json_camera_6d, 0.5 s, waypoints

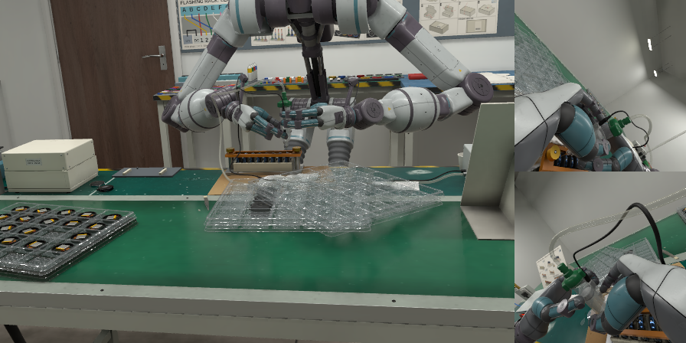R 77 -116 1550, 91 41 -5, -18 28 -94, 32, tips 21 21 154, 21 94 154, 9 54 92. L 89 -162 1535, -98 0 19, 18 -28 94, 38, tips 20 -29 153, 30 -87 155, 6 -86 155. Base. Camera 441, -6 -96 -27
{"right": {"position": [0.077, -0.116, 1.550], "rotation": [0.369, -0.869, -0.331, -0.179, 0.282, -0.942], "gripper": 0.032, "thumb": [0.021, 0.021, 0.154], "index": [0.021, 0.094, 0.154], "middle": [0.009, 0.054, 0.092]}, "left": {"position": [0.089, -0.162, 1.535], "rotation": [-0.054, -0.959, -0.277, 0.185, -0.282, 0.941], "gripper": 0.038, "thumb": [0.020, -0.029, 0.153], "index": [0.030, -0.087, 0.155], "middle": [0.006, -0.086, 0.155]}, "base": [0.000, 0.000, 0.000]}

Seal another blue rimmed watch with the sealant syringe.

{"right": {"position": [0.077, -0.115, 1.550], "rotation": [0.361, -0.880, -0.310, -0.181, 0.260, -0.948], "gripper": 0.032, "thumb": [0.021, 0.021, 0.154], "index": [0.021, 0.094, 0.154], "middle": [0.009, 0.054, 0.092]}, "left": {"position": [0.090, -0.157, 1.536], "rotation": [-0.053, -0.959, -0.277, 0.185, -0.282, 0.941], "gripper": 0.023, "thumb": [0.023, -0.052, 0.147], "index": [0.030, -0.072, 0.150], "middle": [0.007, -0.078, 0.152]}, "base": [0.000, 0.000, 0.000]}
